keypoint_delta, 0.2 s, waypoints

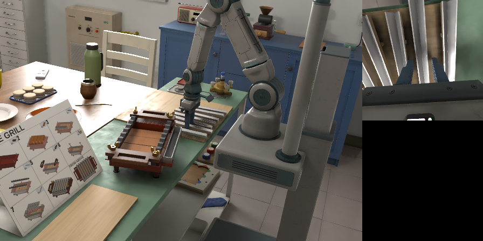R 93 763 1592, 0 100 0, -41 0 -91, 36. Base. Camera 802, 3 43 90, 100 -7 0

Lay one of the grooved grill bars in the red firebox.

R500507500500500500500500500 B500500500
